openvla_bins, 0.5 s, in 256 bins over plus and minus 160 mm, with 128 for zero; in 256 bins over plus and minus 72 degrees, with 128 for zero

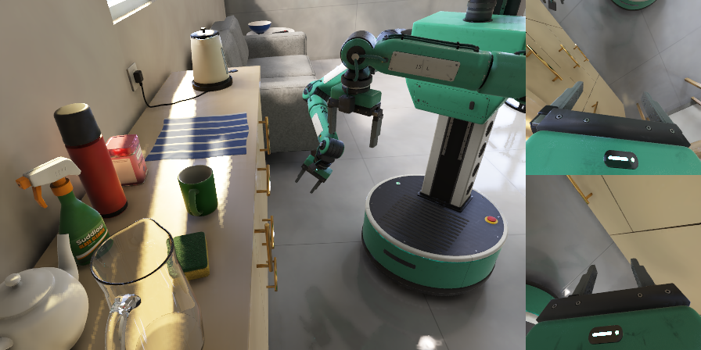R 176 41 1430, -41 69 60, -81 -58 12, 64. L 226 -102 873, 7 82 56, 70 36 -62, 110. Camera 1318, -7 -82 -56

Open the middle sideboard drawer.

106 175 73 138 97 141 119 129 128 128 128 128 128 255
